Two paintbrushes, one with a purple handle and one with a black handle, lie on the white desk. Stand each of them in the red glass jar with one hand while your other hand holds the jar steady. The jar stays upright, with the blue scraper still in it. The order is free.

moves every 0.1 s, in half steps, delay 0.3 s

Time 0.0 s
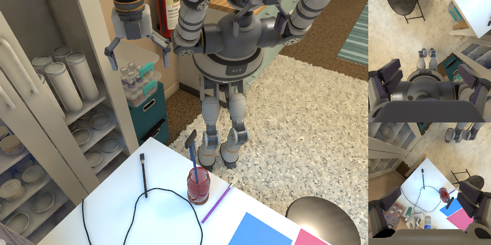C548 R469590384500600500599500515120e506563431 L552589421500600500401500485120e606561448

hold
R506504497500502500500 L500502498498502500500
R513508495500506500460 L501506494496504503500
R530518488500514500460 L503516485491506506500
R549526480500522500460 L505526475483510509500
R568538471500530500460 L506534466478514512500e554514486
R581544466500536500460 L506540458472518515500e563526476
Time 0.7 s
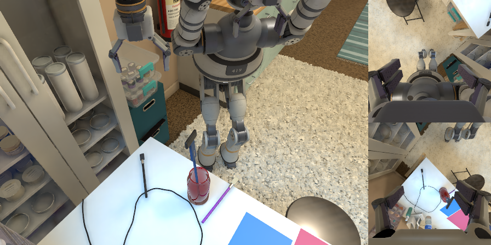C548 R471591383500600500599500512100e507563431 L552590420499600498401499487120e607561448

R587550465500540500460 L508544454470520516500e565536469
R589550465500540500471 L508544454468520514500e563542470
R589550463500540498500e542518504 L506542456468518512500e561540478
R589550463500540498500e521498516 L506544456466518513500
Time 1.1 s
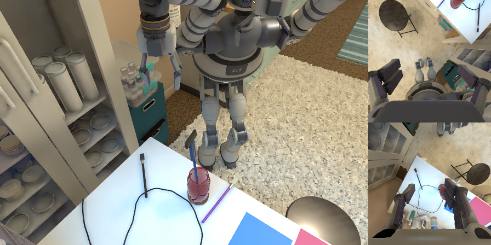C548 R485599378500600500600500490056e518567430 L553597413490598483401489498120e616564446

R589550463500540498500e508490519 L508544454466518513500
R591548462498540498500e506494509 L508546454465518511500
R582554462498536498500e506506497 L508546454465516509500
R572562460498532498500e505514485 L508544454465516509500
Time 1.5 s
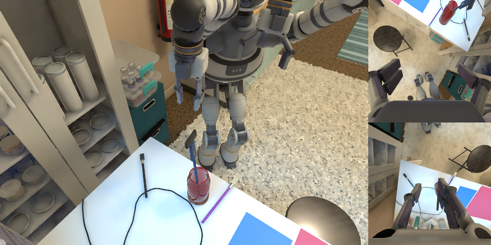C548 R505611370500600501591501459038e527570431 L554607403476589461403482517120e632574441

R557574455500524498500e499524474 L508544454465516509500
R541584449500516498500e485524466 L508544454465514507500
R528594446498508498500e476526458 L508546454462514505500
R520598443498504498500e469534453 L508546456462512505500
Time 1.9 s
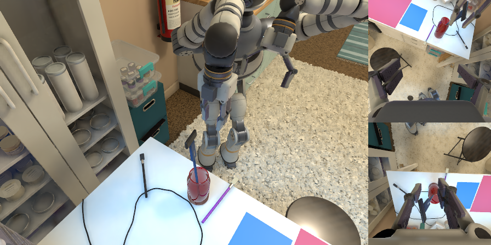C548 R519623362499600501580501440038e528574428 L556616394466575444407482533120e641581440

R518600444e472548448 L510544455462512505500
R517600442498502498500 L509544453462510505500
R514596446 L508542456464508505500
R513584453496502499500 L507536462468508504500
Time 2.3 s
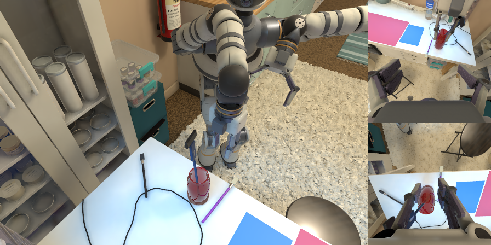C548 R525643351500600501577501436038e523581418 L557625385457558430412489545120e648591439

R509566464 L507528472476506501500
R505542473 L505520483484502501500
R501522484498500500500 L502510491492500501500
L501504496496500501500
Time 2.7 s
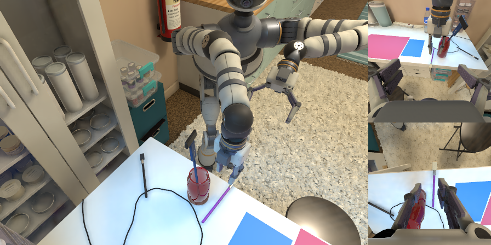C548 R528660343500600501576501435038e521596409 L558633377452541423415498552120e652602436

hold
hold
hold
R500506498
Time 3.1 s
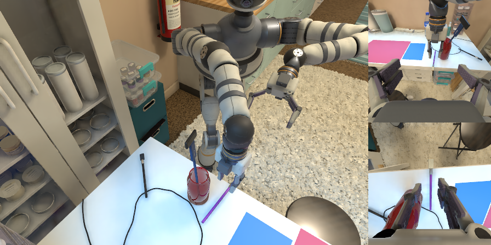C548 R528663341500600500576500435038e520599407 L559634376451538421415500553120e653605436

R502514498500500500494
R502530498
R501542496
R499550496
R499552496500502500500
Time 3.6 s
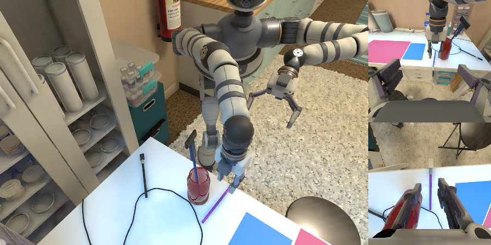C548 R528665340500600500576500435038e520601407 L559634376451538421415500552120e653605436

R500544498
R502532500
R502518500
R500512500
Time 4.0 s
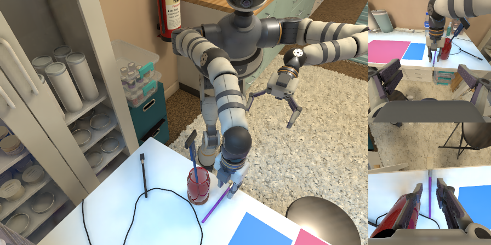C548 R528675340500600501575501434032e520606405 L559634376451538421415500552120e653605436

hold
hold
R500504500500500500500
R500504500500500500490
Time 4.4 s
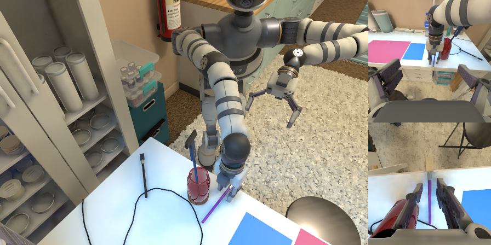C548 R528678340500600500575500434032e520607405 L559634376451537421415500552120e653605436

R500504500500500500490
R500504500500500500490
hold
hold
R500504498500500500477
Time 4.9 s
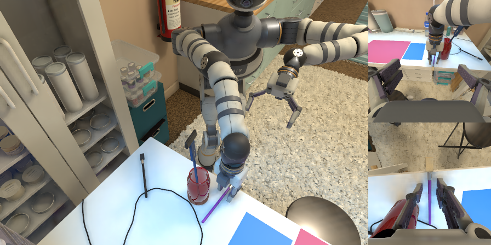C548 R528678340500600500575500434032e520606405 L559634376451538421415500552120e653605436

hold
hold
hold
hold
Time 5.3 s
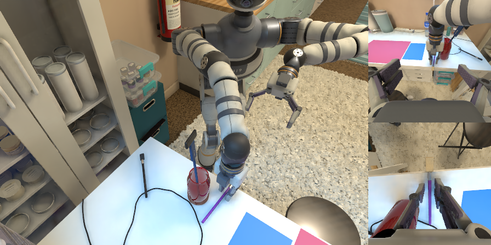C548 R528678340500600500575500434022e520607405 L559634376451537421415500552120e653605436

R500502500
hold
hold
hold
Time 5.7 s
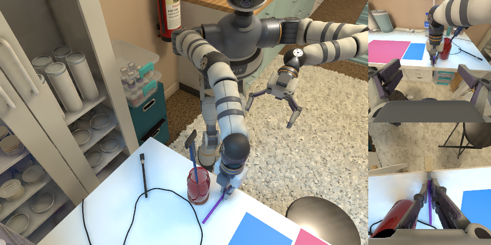C548 R528678339500600500575500434007e520607405 L559634376451538421415500552120e653605436

R500492500
R500478500
R502450500
R502430500
R500410498500500498500
R498406500499502496500
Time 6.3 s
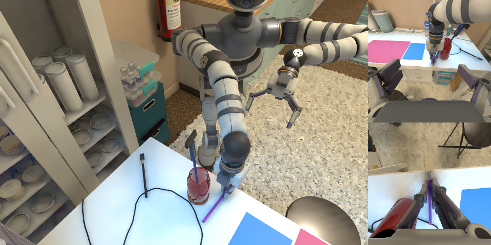C548 R528676339500600500575500434007e520606405 L559634376451538421415500552120e653605436

R494408499498508490500
R489418498497514484500
R481430495498520478500
R477440494497522472500 L498502498
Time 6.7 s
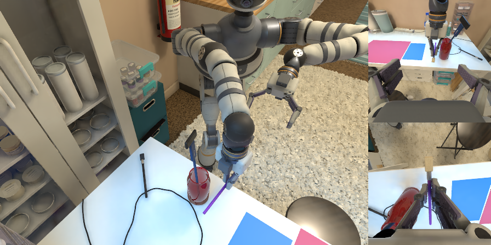C548 R528656339503600499574497433007e518598407 L559634376451537421415500552120e653605436

R476444492496524468500 L493504495
R476444492496526466500 L484506493
R475444495498526466500 L471514485
R475446495500524467500 L455520476
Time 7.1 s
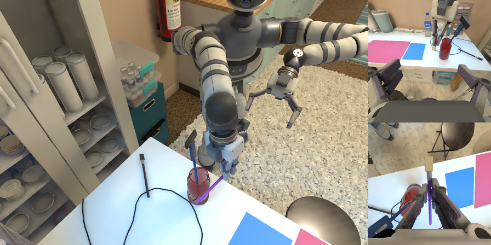C548 R525644338518598495564485424007e512592408 L559634376451537421415500553120e653605436

R474444493502524467500 L439528469
R476444492504524467500 L430532464
R474444493503524465500 L426534463
R474446493504522465500 L426534463
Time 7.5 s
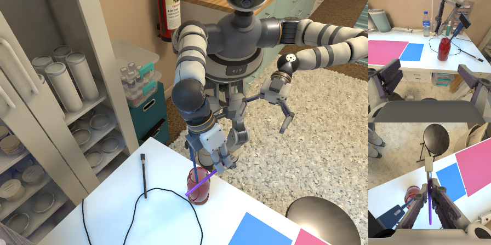C548 R519631337541591489542471414007e500584410 L550638371451538421415500552120e644607429

R475446495505520464500 L424534462
R477450494507520464500 L424536462
R478460494509520464500 L426536463
R483472495509520464500 L428534465
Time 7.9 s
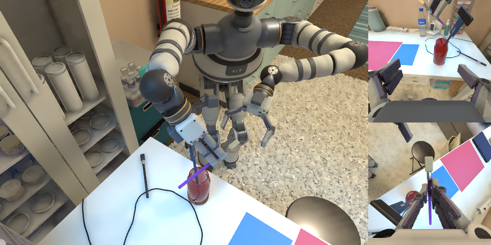C548 R515622335557581484522466409007e493583411 L537644365452538421415500552120e633611422

R487484496509518464500 L435530468
R491492496509516462500 L444524472
R491498496511516463500e474502503 L462518481
R491500496511516463500e476502504 L475512488
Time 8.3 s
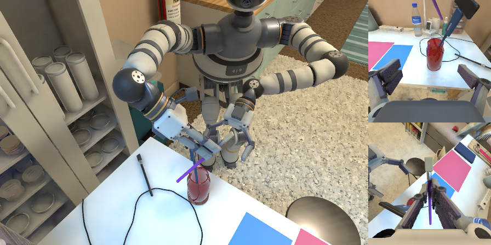C548 R511614334574563479499470405007e482584412 L521651356451538421415500552120e614618416

R491498498511514463500 L489506494
R491498498513512463500
R489498498513510463500
R489500498513510463500
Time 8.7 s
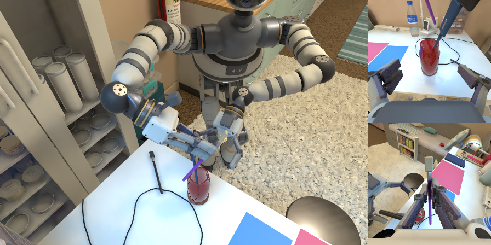C548 R509614334586545475482481404007e477585413 L515654353451538421415500552120e607620416

R491500498514508465500
R493498497512506469500
R494500499508502478500
R496500499506502487500
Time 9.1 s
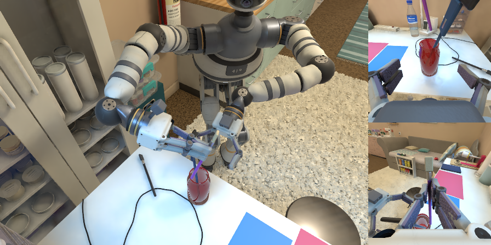C548 R507613333593524472473496404007e471588413 L515654353451538421415500552120e607620416

hold
hold
R500500500500500500500
hold
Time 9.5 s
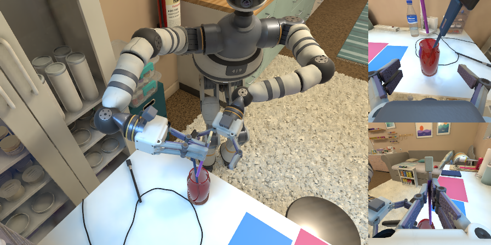C548 R506613333595515472471504404007e469590413 L515654353451537421415500552120e607620416

hold
hold
hold
hold
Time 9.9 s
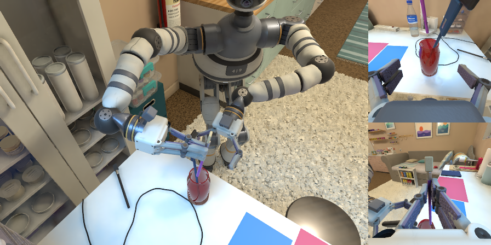C548 R506613333595515472471504404007e469590413 L515654353451537421415500552120e607620416

hold
hold
hold
hold
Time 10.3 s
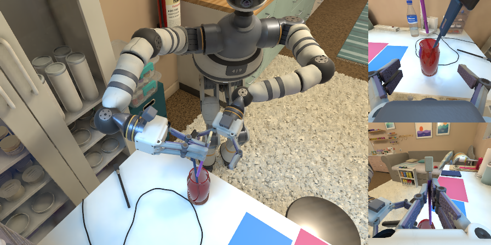C548 R506613333595515472471504404007e469591413 L515654353451537421415500552120e607620416

hold
hold
hold
L497504493
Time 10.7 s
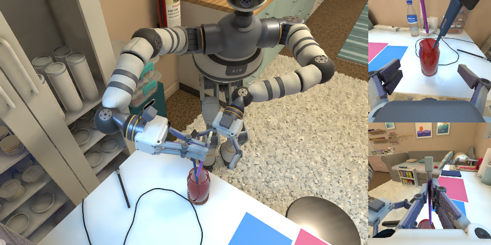C548 R506613333595515472471504404007e469590413 L515654353451537421415500552120e607620416

L491512485500500500476
L483522473
L476528462
L471532453
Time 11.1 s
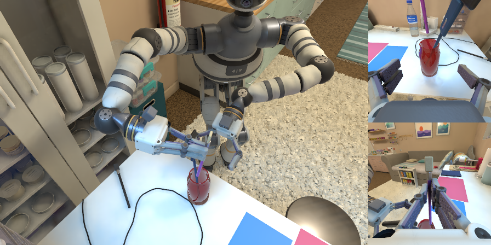C548 R506613333595515472471504404007e469590413 L515655352451537421415500553120e607620416

L468534449
L471528455
L476520462
L485512474
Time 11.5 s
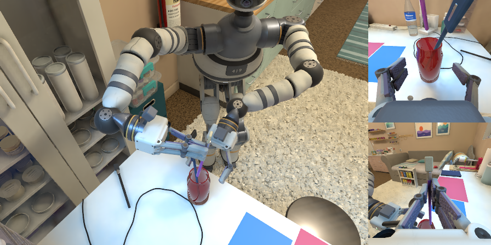C548 R506613333595515472471504404007e469590413 L509661343451538421415500553096e597625416

L491508483
hold
hold
hold
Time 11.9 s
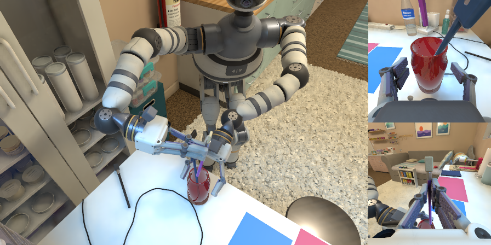C548 R506613333595515472471504404007e469590413 L505664337451538421415500553096e589628418

L500500500500500500460
L500500500500500500460
L500500500500500500460
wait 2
L500500500500500500460
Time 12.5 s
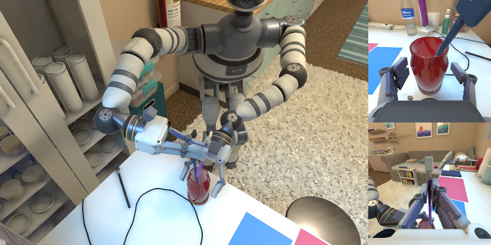C548 R506613333595515472471504404007e469591413 L505664337451537421415500553096e589628418

L500500500500500500460
L500500500500500500490
L500500500500500500490
L500500500500500500490
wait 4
R500506502
R500512502
R498526502
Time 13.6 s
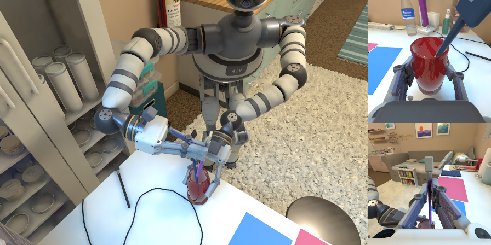C548 R506613333595515472471504404007e469590413 L505664337451537421415500552065e589628418

R498540502498500500500
R494556503
R492568501
R488572500500500502500
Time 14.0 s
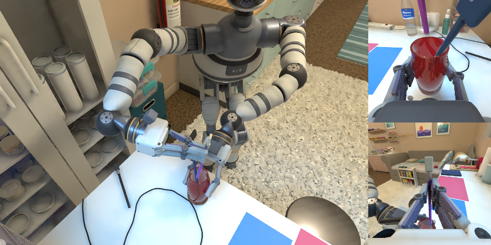C548 R506618333595515472471503404007e468592412 L505664337451537421415500552065e589628418

R488572500
R490566500
R492558500
R494544499
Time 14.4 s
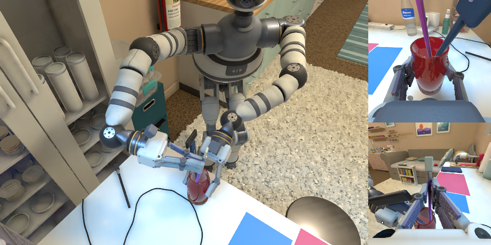C548 R504632333595515472471503404007e467598410 L505664337451537421415500552065e589628418

R496530501
R496518501
R498512500500500500521
Re509504494
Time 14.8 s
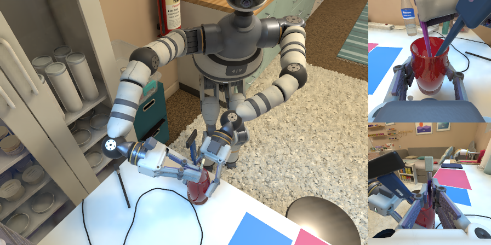C548 R503641333595515472471503404007e466604409 L505664337451537421415500552065e589628418

hold
hold
hold
hold
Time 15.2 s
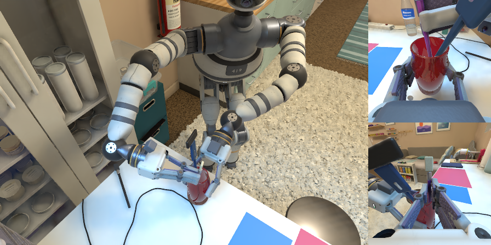C548 R502642333595515472471502404007e467605408 L505664337451537421415500553065e589628418

R498500500
R493500503
R485500505
R471498510
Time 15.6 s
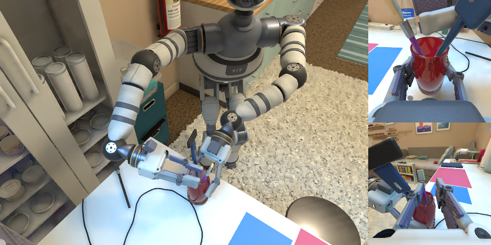C548 R502643333595515472471503404029e467605408 L505664337451537421415500553065e589628418

R459498512
R452498515
R454498515
R463498511
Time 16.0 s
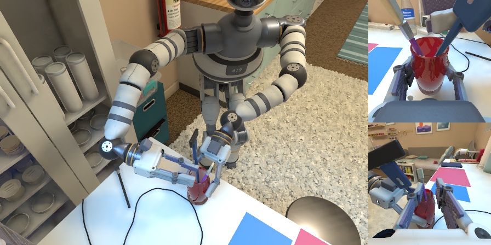C548 R497642335595515472471503404029e464606409 L505664337451537421415500553065e589628418

R477500506
R491500504
hold
hold
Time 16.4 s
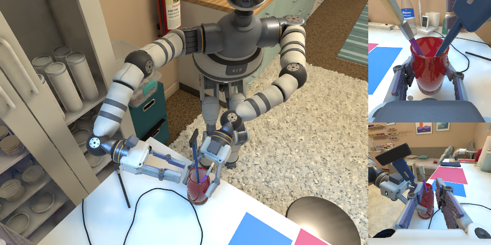C548 R490642337595515472471503404029e461608410 L505664337451537421415500553065e589628418

R500500500
hold
R498500500498500502500
R496502501497500505500
R492504501492498510510
R487506505487496515500
R481508506482494522500
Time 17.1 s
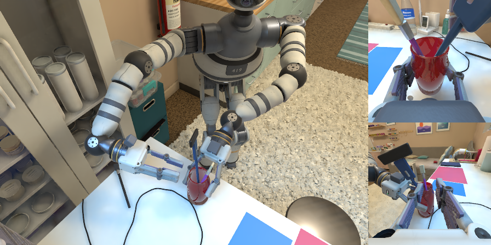C548 R489642337595516472471502404029e460607411 L505664337451537421415500552065e589628418

R477510508477492527500
R477512506475490531500
R477512506473490531500
R475512509475488531500
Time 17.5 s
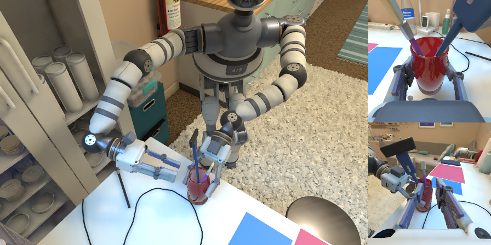C548 R486644338593524472474489404030e460606411 L505664337451537421415500552065e589628418

R473512509475486529500
R475512509475486531500
R475512507475484531500
R475510509477484531500
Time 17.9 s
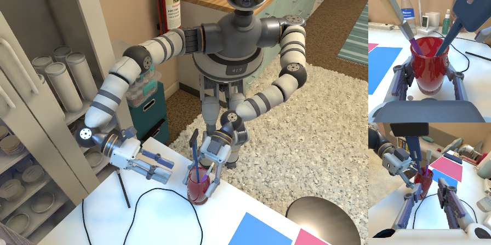C548 R482646340589536473484470406039e460604412 L505664337451537421415500553065e589628418

R473512509479482528500
R475512509479480528500
R475512507479480528500
R475510507479480530500
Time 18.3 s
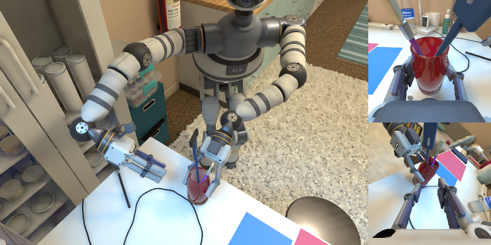C548 R476648341582552475505451413039e460601413 L505664337451537421415500552065e589628418

R475510509481478530500
R475512509481476528500
R473512509483476528500
R473512509483476528500
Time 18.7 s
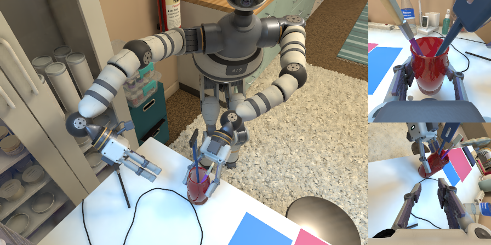C548 R471650343574564478527442423039e461599413 L505664337451537421415500552065e589628418

R475510507483474530500
R475512507485474527500
R473510509487472527500
R473510509489472527500
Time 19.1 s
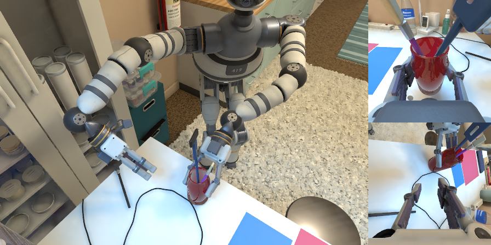C548 R466652345565573480548440436039e461597413 L505664337451537421415500552065e589628418

R475510507489470527500
R475512507489470527500
R473512509489470527500
R473510509491470526500
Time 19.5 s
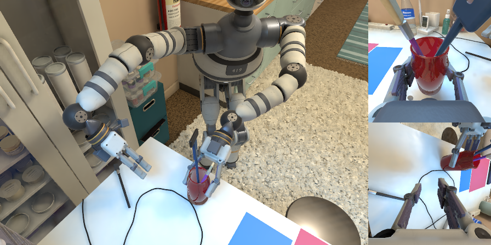C548 R460655346553583485572446455039e463596413 L505664337451537421415500552065e589628418

R473510509493468526500e517494495
R473512509495468525500
R475512509495468525500
R475510509494466523500
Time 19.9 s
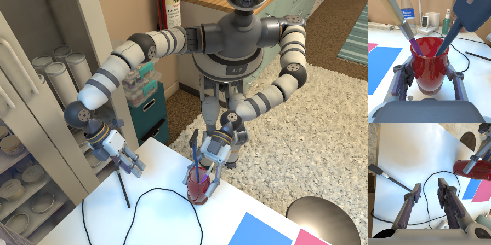C548 R455657348542590487586456474039e464594413 L505664337451537421415500552065e589628418

R473510509496466523500
R473510507498466523500
R473510509501466524500
R475510509501466524500
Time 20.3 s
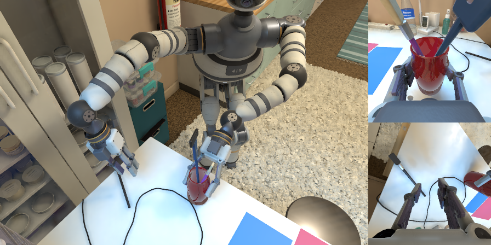C548 R450659350528595491596471496039e467593412 L505664337451537421415500552065e589628418

R475510509502466522500
R475508507502468520500
R477508506503472518500
R483506505503478514500
